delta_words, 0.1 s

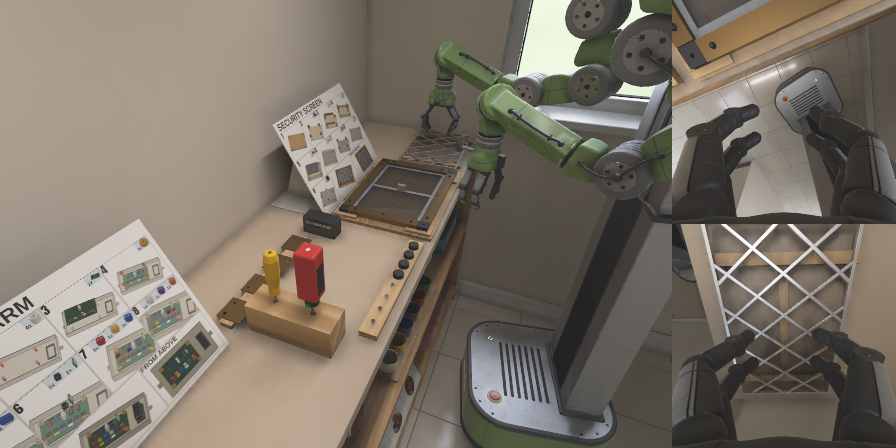R 357 585 1459, 0 100 0, -91 0 41, 64, tips 18 -40 147, 18 40 147, -18 40 147, -18 -40 147. L 364 582 969, 0 100 0, 75 0 67, 55, tips 18 35 146, 18 -35 146, -18 -35 146, -18 36 146. Base. Camera 676, -2 56 83, 100 3 0

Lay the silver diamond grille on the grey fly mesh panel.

R left 2 down 2 away 2 tipaway 0 open 1t500500500i500500500m500500500r500500500 L left 2 away 3 tipaway 0 open 1t500500500i500500500m500500500r500500500
